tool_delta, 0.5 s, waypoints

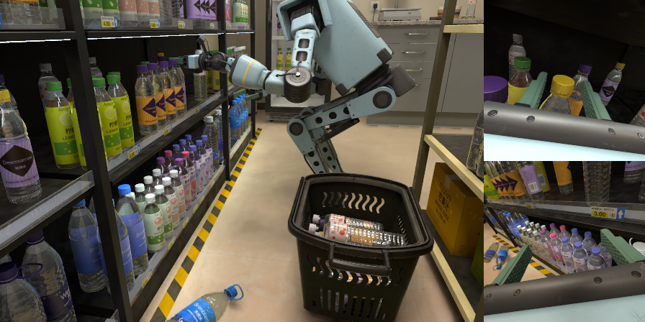R -8 306 1722, -85 18 -50, -51 0 86, 110. L -264 104 1439, -90 -3 44, 44 0 90, 54. Base. Camera 843, -1 35 94, 100 2 0

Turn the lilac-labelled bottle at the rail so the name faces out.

R500500500 L498500511500500500500 B500500500
